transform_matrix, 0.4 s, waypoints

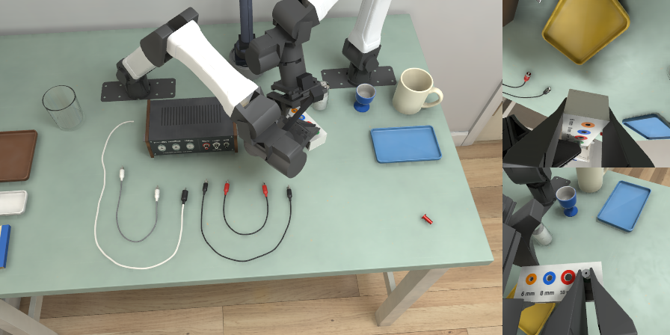R 311 131 127, -39 60 -70, 79 60 7, 11. L 238 86 94, 46 17 -87, -51 86 -10, 47. Camera 926 -44 998, -51 3 -86, 7 100 -1
right matrix: -0.467 0.793 -0.391 0.311 0.525 0.605 0.599 0.131 0.712 0.074 -0.699 0.127; gripper: 0.011
left matrix: -0.728 -0.509 0.458 0.238 -0.489 0.855 0.174 0.086 -0.480 -0.097 -0.872 0.094; gripper: 0.047

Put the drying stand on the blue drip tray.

right matrix: -0.465 0.793 -0.393 0.312 0.526 0.605 0.597 0.129 0.712 0.071 -0.699 0.127; gripper: 0.025
left matrix: -0.729 -0.510 0.457 0.238 -0.489 0.855 0.174 0.086 -0.480 -0.096 -0.872 0.094; gripper: 0.043
